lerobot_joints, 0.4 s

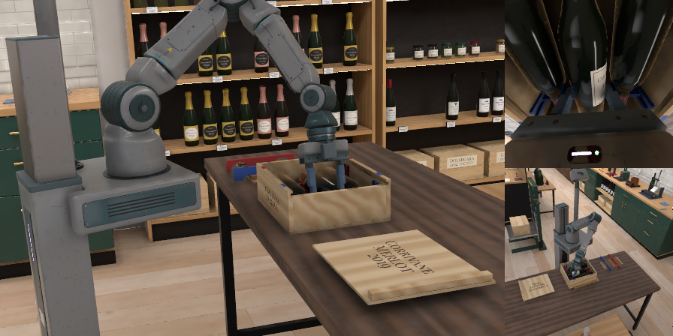R joints -8 47 -48 117 -144 -29 -135, 425 -284 881, -10 -27 -96, 96 -27 -2, 59. Torso joints 551. Base. Camera -412 -1408 1306, 48 84 -25, 86 -50 -5
{"j1.pos": -7.5, "j2.pos": 47.0, "j3.pos": -48.1, "j4.pos": 117.1, "j5.pos": -144.0, "j6.pos": -29.2, "j7.pos": -135.1, "grip.pos": 53, "t1.pos": 551.3, "forward.pos": 0.0, "left.pos": 0.0, "turn_left.pos": 0.0}

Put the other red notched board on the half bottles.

{"j1.pos": -16.8, "j2.pos": 42.3, "j3.pos": -61.8, "j4.pos": 116.0, "j5.pos": -146.6, "j6.pos": -40.3, "j7.pos": -135.2, "grip.pos": 57, "t1.pos": 551.6, "forward.pos": 0.0, "left.pos": 0.0, "turn_left.pos": 0.0}
